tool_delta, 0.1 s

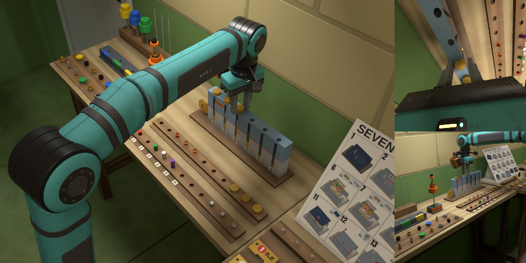R 110 747 866, 0 100 1, -86 0 -50, 34. Camera 885, -1 70 72, 100 1 0

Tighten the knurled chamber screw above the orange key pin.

R500499499500500435505
